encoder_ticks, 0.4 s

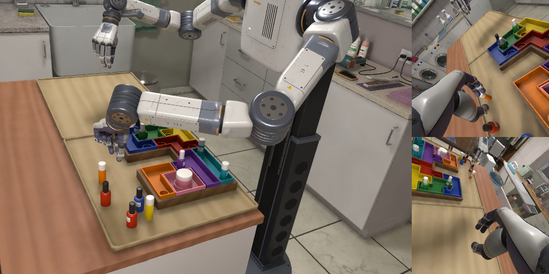R joints 9 52 7 95 -98 85 128, 477 -421 198, 0 0 -100, 58 82 0, 28, tips 15 25 124, 24 69 125, 6 69 125, -10 40 66, -21 39 60. L joints 56 26 -60 68 89 -69 -60, 596 88 134, -1 0 -100, -3 100 0, 24, tips 15 -28 124, 23 -66 125, 7 -67 125, -10 -40 66, -21 -39 60. Torso joints 871. Base. Camera 854 953 715, -45 -74 -49, -88 46 12
2145,2643,2129,3127,935,3013,3503,28,15,25,124,24,69,125,6,69,125,-10,40,66,-21,39,60,2681,2341,1365,2818,3059,1259,1361,24,15,-28,124,23,-66,125,7,-67,125,-10,-40,66,-21,-39,60,871,0,0,2048

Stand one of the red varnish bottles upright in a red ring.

2145,2644,2130,3127,936,3013,3503,28,15,25,124,24,69,125,6,69,125,-10,41,66,-21,39,60,2706,2297,1391,2614,3086,1234,1195,24,15,-28,124,23,-67,126,7,-67,125,-10,-40,66,-21,-39,60,871,0,0,2048
